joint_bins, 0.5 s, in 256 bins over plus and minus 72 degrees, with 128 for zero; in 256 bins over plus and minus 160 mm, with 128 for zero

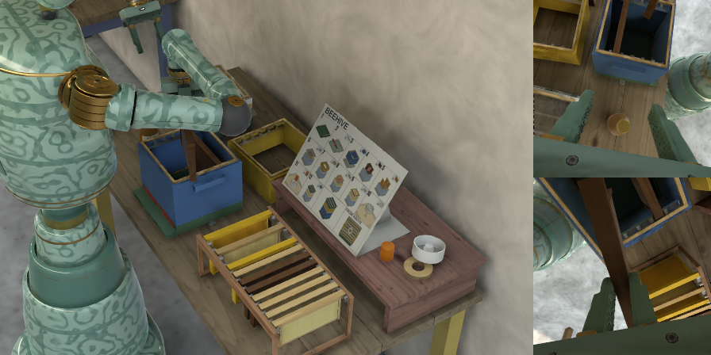R joints 79 25 -82 121 134 -138 75, 337 -93 355, -5 -16 -99, 95 -32 0, 17. L joints 37 62 -27 115 132 -102 -19, 400 250 385, 0 -58 -82, -100 0 0, 62. Torso joints 373. Base. Camera -416 -1767 1664, 40 66 -64, 86 -51 0

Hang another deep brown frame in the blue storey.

126 104 124 113 120 126 109 0 128 128 128 128 128 128 128 144 128 128 128 128
